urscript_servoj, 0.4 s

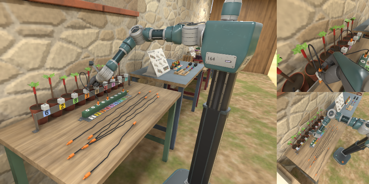R joints 75 82 -119 82 -147 68 6, 380 -704 151, 49 -49 -72, -71 -70 0, 0, tips 16 36 124, 17 57 126, 6 46 62, -10 43 56, -22 42 51. Torso joints 827. Base. Camera 926 284 558, -68 -63 -37, -70 71 6
servoj([1.3105, 1.4307, -2.0748, 1.4292, -2.5703, 1.1782, 0.1050])
rq_move(255)
set_thumb([0.016, 0.036, 0.124])
set_index([0.017, 0.057, 0.126])
set_middle([0.006, 0.046, 0.062])
set_ring([-0.010, 0.043, 0.056])
set_little([-0.022, 0.042, 0.051])
set_torso([0.827])
set_base([0.000, 0.000, 0.0000])

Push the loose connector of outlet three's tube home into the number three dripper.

servoj([1.3156, 1.4312, -2.0698, 1.4264, -2.5593, 1.1754, 0.0831])
set_thumb([0.019, 0.066, 0.110])
set_index([0.022, 0.025, 0.109])
set_little([-0.021, 0.042, 0.051])
set_base([0.000, 0.000, -0.0001])
